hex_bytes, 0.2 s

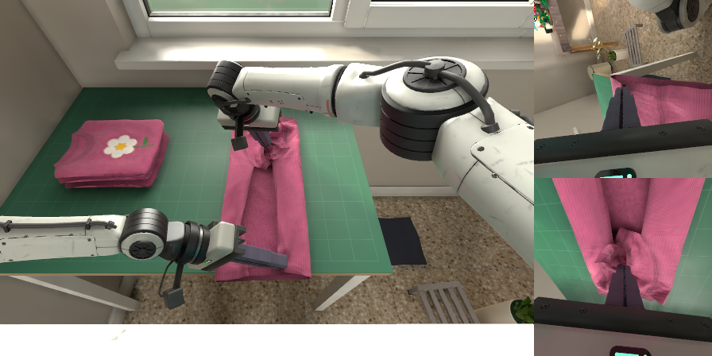R -4 494 465, 24 91 34, -96 17 23, 2. L 25 509 148, 82 58 0, -58 82 0, 3. Base. Head 0 55. Camera 1295, 0 82 57, 100 0 0

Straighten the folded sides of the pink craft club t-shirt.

800825809800800800DD28027D7803800800800DCF800800800800800
